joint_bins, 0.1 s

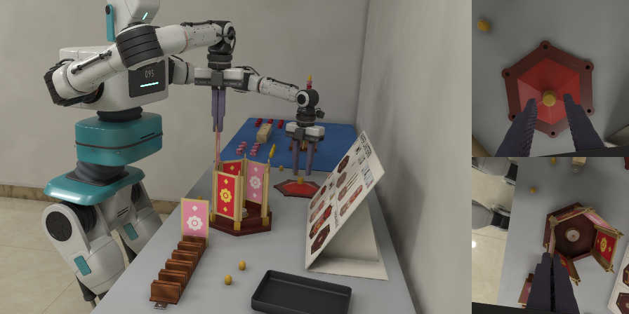R joints 112 19 -89 100 112 -95 -23, 389 -33 283, 0 0 -100, 97 25 0, 2. L joints 81 44 -88 69 85 -84 -80, 563 331 72, 0 0 -100, 96 -27 0, 40. Torso joints 314. Base. Camera 869 -1168 559, -33 90 -28, 93 36 3

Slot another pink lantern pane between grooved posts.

126 128 127 130 126 130 129 0 128 128 128 128 128 128 128 80 128 128 128 128
